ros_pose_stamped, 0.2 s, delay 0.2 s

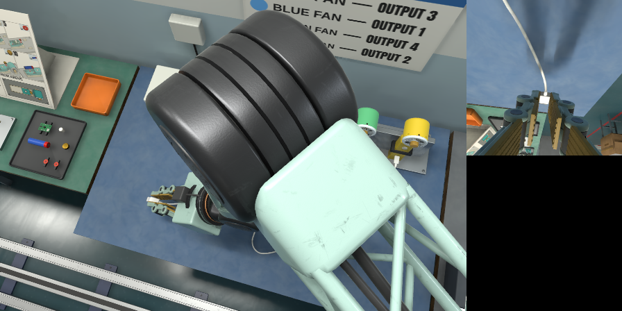R 800 -426 85, 72 -5 -69, 8 100 1, 15. Base. Camera 480 -255 1060, 15 -31 -94, -97 -21 -9
pose: {position: {x: 0.8003, y: -0.4259, z: 0.0846}, orientation: {x: 0.039, y: 0.919, z: -0.011, w: 0.393}}
gripper: {position: 0.0149}
base: {forward: 0.0000, left: 0.0000, turn_left: 0.000}

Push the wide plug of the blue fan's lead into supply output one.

pose: {position: {x: 0.8217, y: -0.4673, z: 0.0929}, orientation: {x: 0.178, y: 0.902, z: -0.081, w: 0.385}}
gripper: {position: 0.0081}
